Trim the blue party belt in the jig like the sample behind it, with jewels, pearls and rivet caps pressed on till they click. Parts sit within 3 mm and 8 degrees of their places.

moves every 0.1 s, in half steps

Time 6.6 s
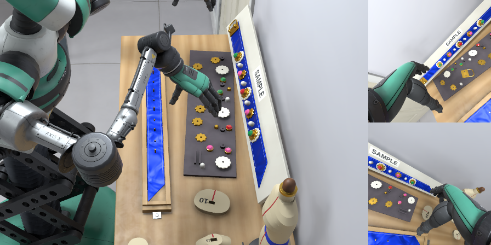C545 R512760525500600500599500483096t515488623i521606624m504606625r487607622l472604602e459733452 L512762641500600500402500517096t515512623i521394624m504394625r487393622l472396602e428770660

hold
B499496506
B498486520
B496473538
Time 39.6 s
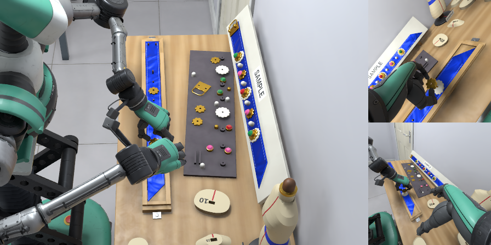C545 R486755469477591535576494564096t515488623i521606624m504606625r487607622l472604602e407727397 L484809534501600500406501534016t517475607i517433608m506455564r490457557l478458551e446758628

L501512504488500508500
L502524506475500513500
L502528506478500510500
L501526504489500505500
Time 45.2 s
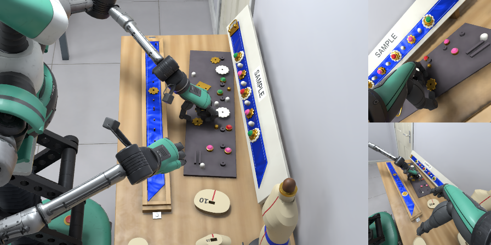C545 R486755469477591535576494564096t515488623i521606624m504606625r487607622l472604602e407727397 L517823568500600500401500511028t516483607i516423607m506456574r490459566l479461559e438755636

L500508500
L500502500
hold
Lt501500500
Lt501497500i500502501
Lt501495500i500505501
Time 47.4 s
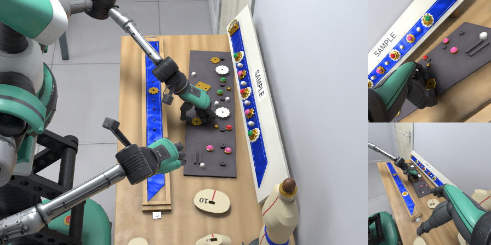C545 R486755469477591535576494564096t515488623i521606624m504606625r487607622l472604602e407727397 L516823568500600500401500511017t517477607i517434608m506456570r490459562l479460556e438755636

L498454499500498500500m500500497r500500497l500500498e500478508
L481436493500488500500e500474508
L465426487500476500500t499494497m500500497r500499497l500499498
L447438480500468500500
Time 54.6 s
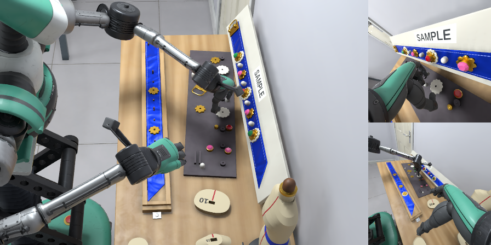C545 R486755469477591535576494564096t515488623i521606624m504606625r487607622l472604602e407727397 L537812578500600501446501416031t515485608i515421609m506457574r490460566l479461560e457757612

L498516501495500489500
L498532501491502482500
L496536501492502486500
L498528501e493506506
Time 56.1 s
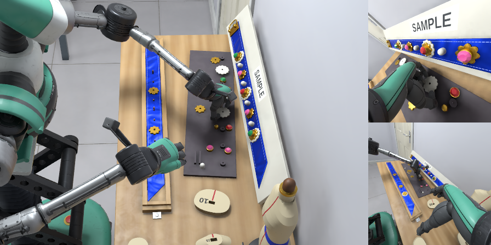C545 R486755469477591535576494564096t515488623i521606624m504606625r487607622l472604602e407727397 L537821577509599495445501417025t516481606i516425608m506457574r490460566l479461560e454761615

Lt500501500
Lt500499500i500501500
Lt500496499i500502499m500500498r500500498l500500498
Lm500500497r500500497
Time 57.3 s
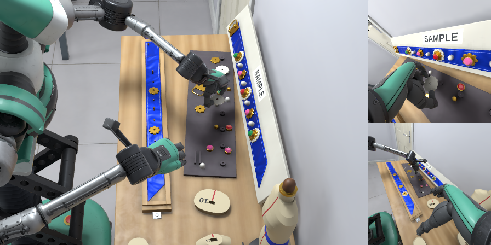C545 R486755469477591535576494564096t515488623i521606624m504606625r487607622l472604602e407727397 L529806577509599494438501421024t517481607i516426608m506456567r490459560l479459554e450756624

L397484502501522502500e442488566
L390496502501524502500t500490497i501510497m500500497r500499498l500499498e436490562
L390500502501524502500e433486556
L390502502499524502500m500499498r500499498e432484552
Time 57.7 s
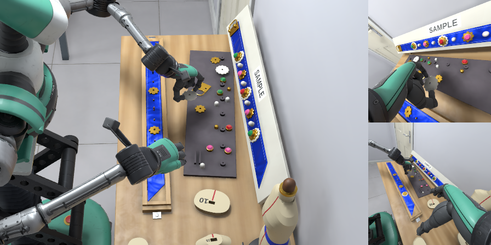C545 R486755469477591535576494564096t515488623i521606624m504606625r487607622l472604602e407727397 L506804578508599493426501433024t516480607i516426608m506456564r490458558l478458552e437753637

L394502501499522502500e432482546
L402504500501518502500
L421506499501514502500
L442514500501510502500
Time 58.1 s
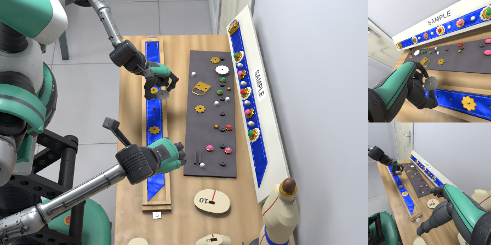C545 R486755469477591535576494564096t515488623i521606624m504606625r487607622l472604602e407727397 L486804578506599492417501444025t516480607i516426608m506455563r490457556l478458551e424750646

L467516501500506500500
L485518500
L498518501499500502500
L500516500
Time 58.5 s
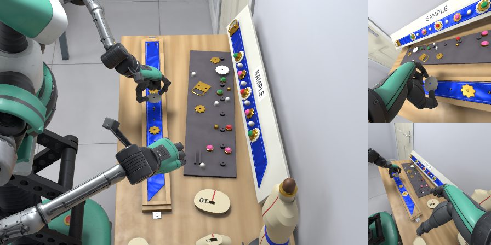C545 R486755469477591535576494564096t515488623i521606624m504606625r487607622l472604602e407727397 L482808579506599491416500446025t516480607i516426608m506455563r490457556l478458551e421750647

L500510500
L500504500
hold
hold
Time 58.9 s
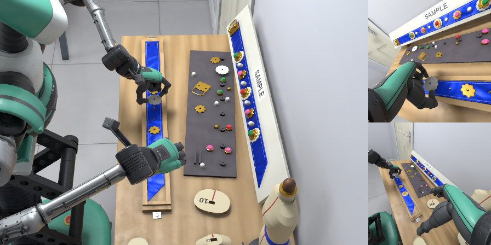C545 R486755469477591535576494564096t515488623i521606624m504606625r487607622l472604602e407727397 L482810579505599491416500446025t516480607i516426608m506455563r490457556l478458551e421751647

L498516501
L498532499
L498534499
L498526501
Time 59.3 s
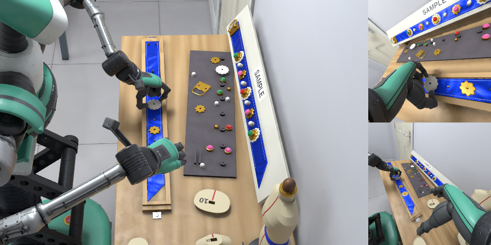C545 R486755469477591535576494564096t515488623i521606624m504606625r487607622l472604602e407727397 L481815578505599491416500446025t516480607i516426608m506455563r490457556l478458551e421753646

L498518501
L500514500
hold
L500502500
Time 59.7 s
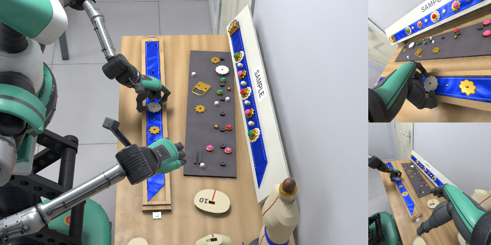C545 R486755469477591535576494564096t515488623i521606624m504606625r487607622l472604602e407727397 L481818578505599491416500446025t516480607i516426608m506455563r490457556l478458551e421754646

hold
hold
L500504500
L500510500
L500514500
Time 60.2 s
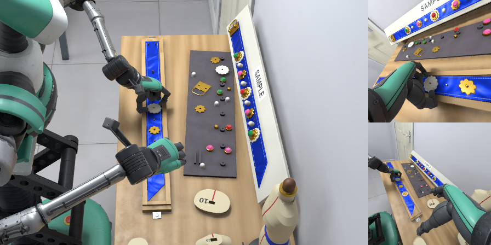C545 R486755469477591535576494564096t515488623i521606624m504606625r487607622l472604602e407727397 L481819578505599491416499446025t516480607i516426608m506455563r490457556l478458551e421754646

L500512500
L500508500
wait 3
Lt501495499i501506498
Lt501500500i500501500
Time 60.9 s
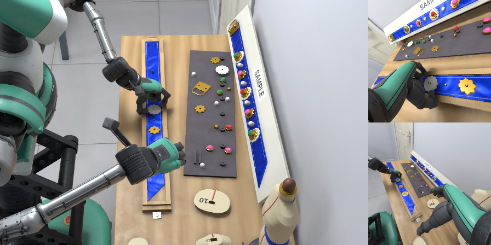C545 R486755469477591535576494564096t515488623i521606624m504606625r487607622l472604602e407727397 L481820578505599491416500446025t516480606i516426608m506455563r490457556l478458551e421755645

Lt499501500i500499500
Lt498502501i500498500
Lt498503501i500497500
L499502502t499504502i499496500
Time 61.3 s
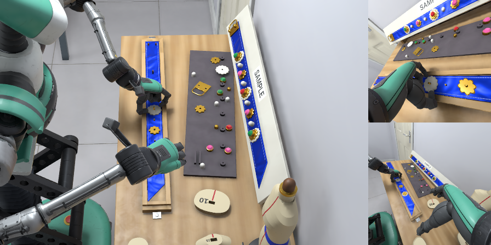C545 R486755469477591535576494564096t515488623i521606624m504606625r487607622l472604602e407727397 L481820578506599491416500446026t515481607i516424608m506455563r490457556l478458551e421755645

Lt500506503i499495500
Lt500506504
Lt500506504
Lt499507503
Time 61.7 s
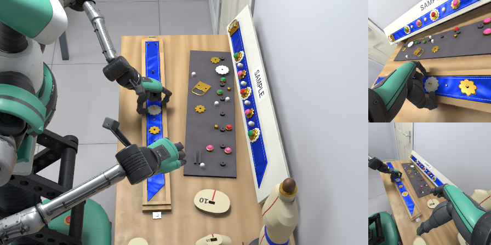C545 R486755469477591535576494564096t515488623i521606624m504606625r487607622l472604602e407727397 L482820579505599491416499446030t515482609i516420608m506455563r490457556l478458551e421755646

Lt499507503i500501501
Lt499508502i500501500
Lt499508502i500501500
Lt499509502
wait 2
L496500499t499508502
L496486499t499508502
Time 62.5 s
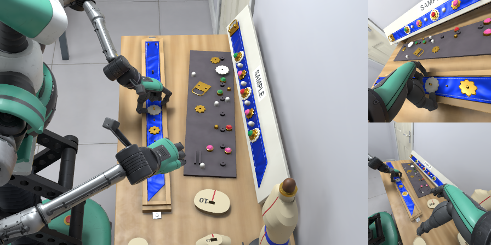C545 R486755469477591535576494564096t515488623i521606624m504606625r487607622l472604602e407727397 L482819579505599490416499446033t515486610i516421608m506455563r490457556l478458551e421754646

L501466504501496498500e504484505
L515442515499492496500t501498499i500499501m500501503r500501502l500501502
L536440531497486497500t501494498i500500501m500501506r500503503l500502503
L559456554497480497500t501494498m500500506r500502506l501503504
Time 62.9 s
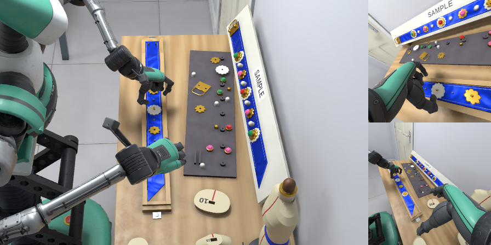C545 R486755469477591535576494564096t515488623i521606624m504606625r487607622l472604602e407727397 L485810582507599490419500441035t515489610i516420609m506456566r490459558l478459553e421750647

L576476570496476495500m500500506r500500504l501501504
L582490579496472493500t500499499m500501505r500500503l500500503
L582496579496470493500m500501504r500500502l500500503
L582498577496470493500r500500502
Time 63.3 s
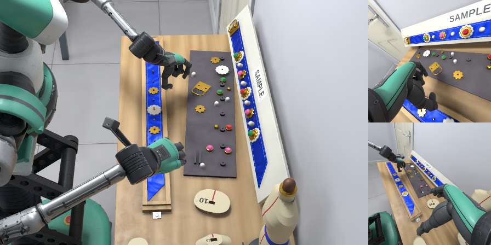C545 R486755469477591535576494564096t515488623i521606624m504606625r487607622l472604602e407727397 L503807597513599489433501426031t515485608i516421609m506456573r490460563l478461557e422748647

L581500575496470493500m500500501r500500502e526502489
L582500577498470492500r500500502l500500501e532502487
L584498576498470492500
L582500577496470493500
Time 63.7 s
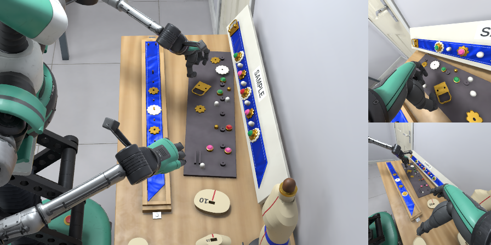C545 R486755469477591535576494564096t515488623i521606624m504606625r487607622l472604602e407727397 L521807614520598490451501413031t515485608i516421609m506456574r490460565l478461559e428749644

L579504573496474493500
L573512567498478494500
L558522552499482496500
L536532531499488496500
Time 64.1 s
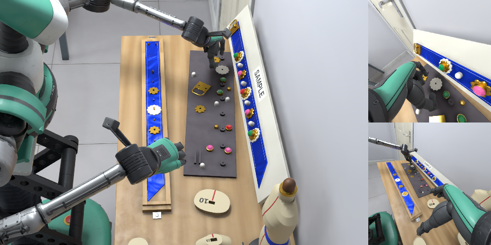C545 R486755469478591535576494564096t515488623i521606624m504606625r487607622l472604602e407727397 L537809628524597491466500406031t515485608i516421609m506456574r490460566l478461559e436752639

L516528514501494496500
L504514505
hold
hold
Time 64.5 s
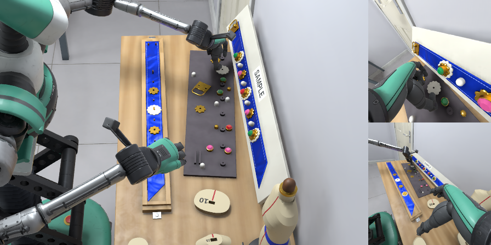C545 R486755469477591535576494564096t515488623i521606624m504606625r487607622l472604602e407727397 L539813630526596492468501405031t515485608i516421609m506456574r490460566l478461559e438754637

hold
L501518498503498510500
L501534498505498517500
L503536497504500513500e523504479
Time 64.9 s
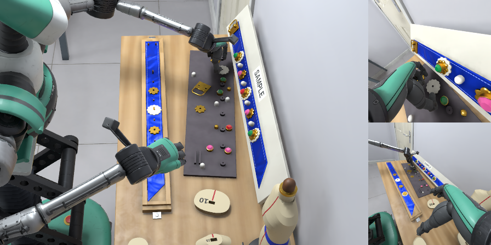C545 R486755469477591535576494564096t515488623i521606624m504606625r487607622l472604602e407727397 L539816629521598494469501405031t515485608i516421609m506456574r490460566l478461559e440755634

L500528500
L500518500
L498516501
hold
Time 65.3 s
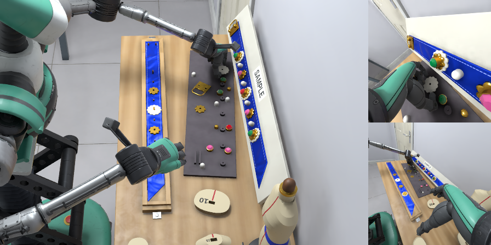C545 R486755469477591535576494564096t515488623i521606624m504606625r487607622l472604602e407727397 L539821630518598495469501405031t515485608i516421609m506456574r490460566l478461559e442756633

L500502500
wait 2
Lt501498498i501503498
Lt501495498i501505498
hold
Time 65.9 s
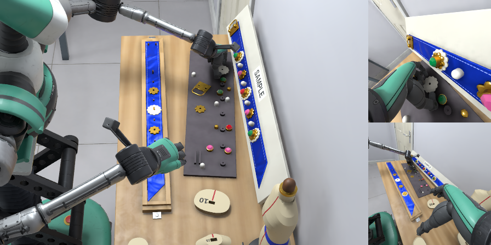C545 R486755469477591535576494564096t515488623i521606624m504606625r487607622l472604602e407727397 L539822630518598495469501405028t516483607i516424607m506456574r490460566l478461559e442756633

Lt500495499i500505500
Li500505501
Lt500499500i500501500
Lt500497500i500503499m500500498r500500499l501500499
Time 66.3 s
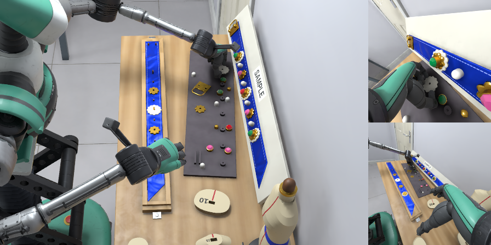C545 R486755469477591535576494564096t515488623i521606624m504606625r487607622l472604602e407727397 L539822630518598495469501405024t516481606i516426608m506456574r490460566l478461559e442756633

Lm500500497r500500497l501500498
L500500500t501496499i501504499m500500497l501500497
L500492500m500500497r499500497
L500480500l500499498
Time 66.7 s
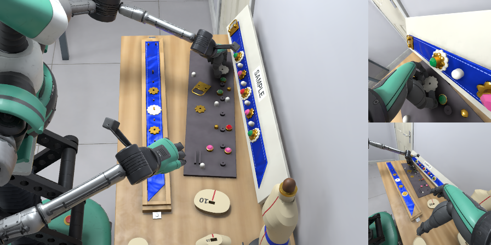C545 R486755469477591535576494564096t515488623i521606624m504606625r487607622l472604602e407727397 L539821630518598495469501405024t517480607i517426608m506456570r490460562l479461556e442756633

L498462499500502500500t500495499i501505498m500500498r500499498
L491446498500504500500
L466434497500510500500t500494499i501507498m500500498r500499498l500500498
L436434493500516500500t500492498i501508498m500500498
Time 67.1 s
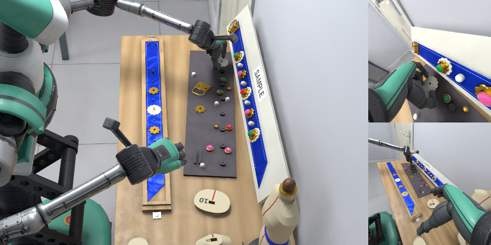C545 R486755469477591535576494564096t515488623i521606624m504606625r487607622l472604602e407727397 L536811629518598494466501406024t517480607i517426608m506456568r490459560l479460555e438752637

L410454490500520500500
L393478489501522502500t500491497i501509497m500499498r500499498l500499499
L387494488499524502500
L386500486498524501500t500489497i501511496m500499498r500499498l500499498
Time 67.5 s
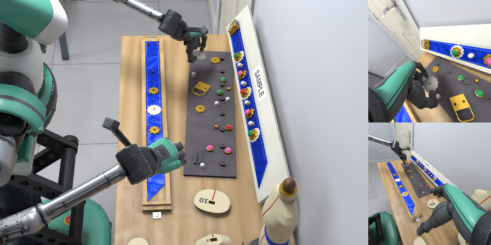C545 R486755469477591535576494564096t515488623i521606624m504606625r487607622l472604602e407727397 L515804627517598492452501413024t517480607i517427608m506456566r490458558l478459553e418745649

L386500486498524501500
L386500486499524502500m500500498r500499498
L392502487499522502500
L401506488499518502500
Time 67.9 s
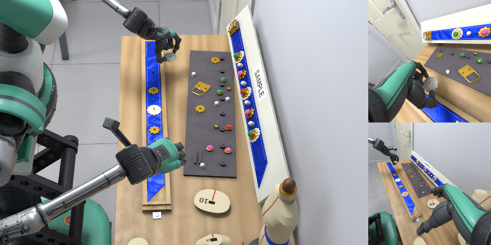C545 R486755469477591535576494564096t515488623i521606624m504606625r487607622l472604602e407727397 L491804624515598488438500422024t516480607i516427608m506455564r490457556l478459552e397733654

L425510492499512502500e438462495
L451514495499508502500
L477518498
L492518500
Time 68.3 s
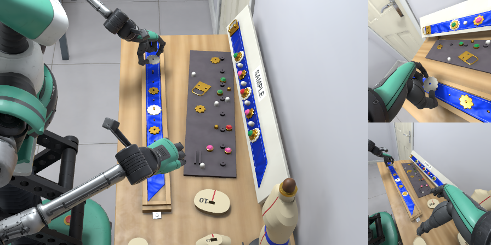C545 R486755469477591535576494564096t515488623i521606624m504606625r487607622l472604602e407727397 L479807623514598487433499426024t516480607i516427608m506455563r490457556l478459551e388727653

L500518500500500500500
L500514500
L500508500
hold
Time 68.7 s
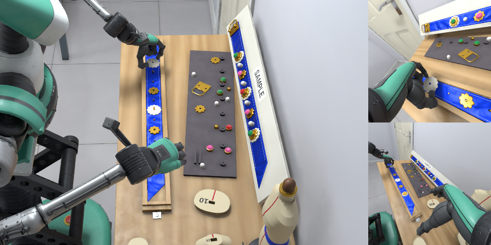C545 R486755469477591535576494564096t515488623i521606624m504606625r487607622l472604602e407727397 L479810623514598487433499426024t516480607i516427608m506455563r490457556l478459551e389728653

hold
hold
L500516500
L499530498
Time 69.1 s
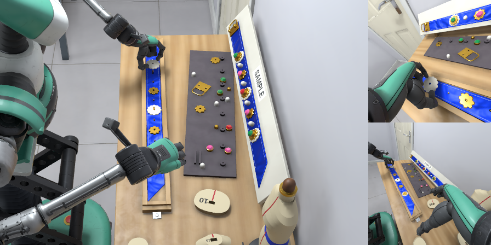C545 R486755469477591535576494564096t515488623i521606624m504606625r487607622l472604602e407727397 L479813623514598487433499426024t516480607i516427608m506455563r490457556l478459551e389728653

L499532498
L499526498
L500518500
L500512500
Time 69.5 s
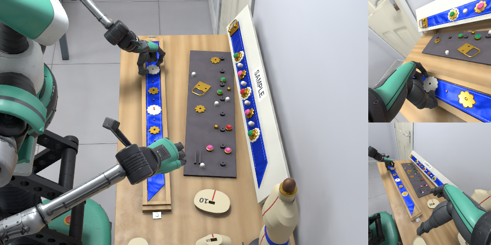C545 R486755469477591535576494564096t515488623i521606624m504606625r487607622l472604602e407727397 L479818623514598487433499426024t516480607i516427608m506455563r490457556l478459551e392731653

L500508500
hold
hold
hold
L500504500
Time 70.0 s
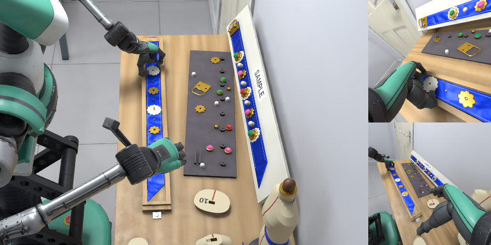C545 R486755469477591535576494564096t515488623i521606624m504606625r487607622l472604602e407727397 L479818623514598487433499426024t516480607i516427608m506455563r490457556l478459551e392731653

L500510500
L500514500
L500512500
hold
